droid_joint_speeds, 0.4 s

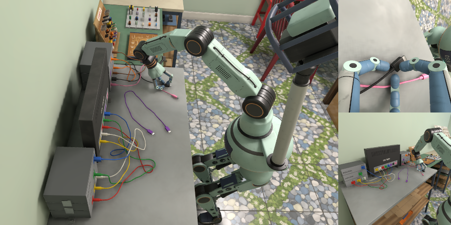R joints 33 44 76 -9 79 -145, 352 -316 7, -52 5 -85, -35 90 27, 22, tips 0 -19 133, 16 9 132, -16 10 132. Torso joints 171. Base. Camera 481 931 1123, -9 -68 -73, -100 4 9

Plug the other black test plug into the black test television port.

[0.00, 0.01, -0.02, 0.00, 0.02, 0.00, 0.88, 0.000, 0.011, 0.000, -0.010, -0.005, 0.000, 0.009, -0.006, 0.001, 0.000, 0.000, 0.000, 0.000]
